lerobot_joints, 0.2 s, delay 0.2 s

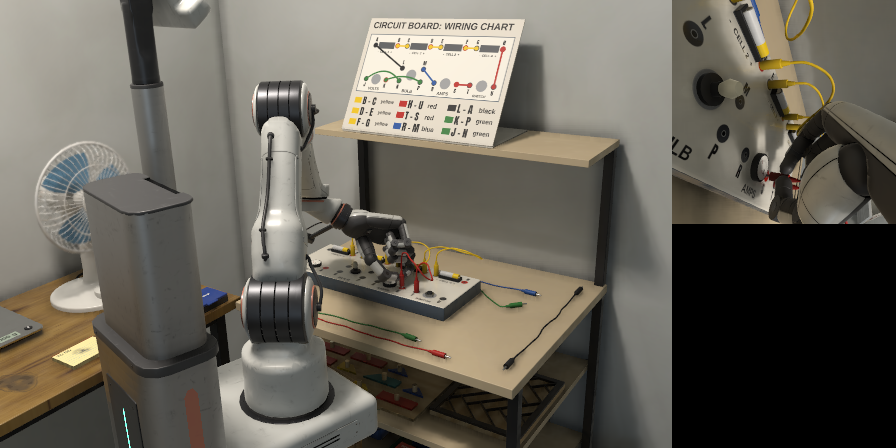R joints -48 24 111 -86 80 49, 525 199 808, -1 -71 -70, 100 -1 0, 0, tips 24 54 155, 26 80 157, 9 63 90, -15 61 80, -31 59 73. Torso joints 380. Camera -537 -967 1519, 56 75 -34, 79 -61 -5
{"j1.pos": -47.7, "j2.pos": 24.4, "j3.pos": 111.4, "j4.pos": -86.2, "j5.pos": 79.6, "j6.pos": 49.3, "grip.pos": 0, "thumb_x.pos": 23.6, "thumb_y.pos": 54.0, "thumb_z.pos": 154.8, "index_x.pos": 25.7, "index_y.pos": 80.0, "index_z.pos": 157.3, "middle_x.pos": 9.3, "middle_y.pos": 63.3, "middle_z.pos": 90.0, "ring_x.pos": -14.7, "ring_y.pos": 60.6, "ring_z.pos": 80.1, "little_x.pos": -31.2, "little_y.pos": 58.8, "little_z.pos": 72.8, "t1.pos": 379.9}

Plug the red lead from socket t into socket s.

{"j1.pos": -47.9, "j2.pos": 24.0, "j3.pos": 112.0, "j4.pos": -87.1, "j5.pos": 79.8, "j6.pos": 50.5, "grip.pos": 0, "thumb_x.pos": 25.1, "thumb_y.pos": 55.6, "thumb_z.pos": 152.3, "index_x.pos": 26.7, "index_y.pos": 77.5, "index_z.pos": 153.9, "middle_x.pos": 9.3, "middle_y.pos": 60.2, "middle_z.pos": 98.4, "ring_x.pos": -13.7, "ring_y.pos": 56.1, "ring_z.pos": 87.4, "little_x.pos": -29.7, "little_y.pos": 56.3, "little_z.pos": 77.5, "t1.pos": 379.8}
